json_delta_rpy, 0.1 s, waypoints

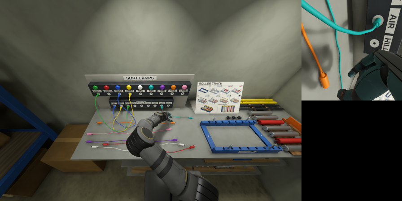R 558 -15 60, -2 -71 -70, 100 -2 0, 17, tips 12 19 104, 12 60 105, 5 37 62. Base. Head 0 42. Camera 24 160 740, 75 0 -66, 0 -100 0

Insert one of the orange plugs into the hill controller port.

{"arm": {"position": {"x": 0.3, "y": 0.0, "z": -3.8}, "rotation": {"roll": 0.5, "pitch": -0.1, "yaw": 0.4}, "thumb": {"thumb_x": 0.4, "thumb_y": -0.5, "thumb_z": -0.2}, "index": {"index_x": -0.1, "index_y": -0.4, "index_z": 0.0}, "middle": {"middle_x": -0.1, "middle_y": -0.6, "middle_z": 0.0}}, "base": {"forward": 0.0, "left": -0.6, "turn_left": 0.0}, "head": {"pan": 0.4, "tilt": 0.0}}
